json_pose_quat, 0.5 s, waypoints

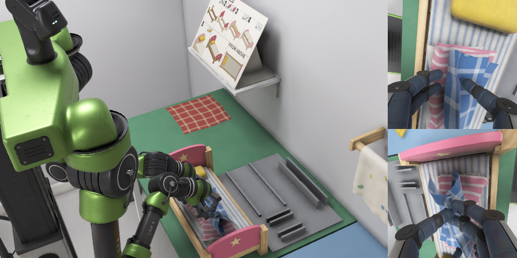R 389 -53 182, 34 1 -94, -94 -1 -34, 0, tips 0 -6 142, 12 6 145, -12 -2 144. L 377 89 134, 21 3 -98, 97 13 21, 30, tips 0 24 146, 12 -23 147, -12 -23 147. Base. Camera 23 -978 1292, 27 75 -61, 91 -40 -8
{"right": {"position": [0.389, -0.053, 0.182], "rotation": [0.123, -0.702, 0.691, -0.121], "gripper": 0.000, "thumb": [0.000, -0.006, 0.142], "index": [0.012, 0.006, 0.145], "middle": [-0.012, -0.002, 0.144]}, "left": {"position": [0.377, 0.089, 0.134], "rotation": [0.069, 0.655, 0.748, 0.080], "gripper": 0.030, "thumb": [0.000, 0.024, 0.146], "index": [0.012, -0.023, 0.147], "middle": [-0.012, -0.023, 0.147]}, "base": [0.000, 0.000, 0.000]}

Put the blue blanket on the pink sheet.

{"right": {"rotation": [0.124, -0.702, 0.691, -0.124], "thumb": [0.000, 0.008, 0.134], "index": [0.012, -0.007, 0.138], "middle": [-0.012, -0.014, 0.137]}, "left": {"position": [0.378, 0.089, 0.130], "thumb": [0.000, 0.024, 0.145]}}
